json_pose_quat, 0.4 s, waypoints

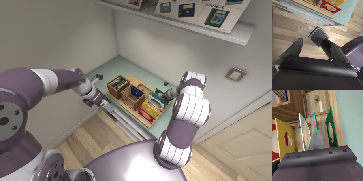R 465 -401 953, 50 28 -82, 49 -87 0, 2. L 356 35 1211, -3 -26 -96, -80 -58 19, 94. Base. Camera 14 -27 1710, 60 -21 -77, -33 -95 0
{"right": {"position": [0.465, -0.401, 0.953], "rotation": [0.075, -0.923, -0.244, -0.289], "gripper": 0.002}, "left": {"position": [0.356, 0.035, 1.211], "rotation": [0.127, 0.887, -0.442, 0.044], "gripper": 0.094}, "base": [0.000, 0.000, 0.000]}

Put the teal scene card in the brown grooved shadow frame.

{"right": {"position": [0.475, -0.385, 1.096], "rotation": [0.075, -0.924, -0.242, -0.287], "gripper": 0.000}, "left": {"rotation": [0.128, 0.887, -0.442, 0.045]}}
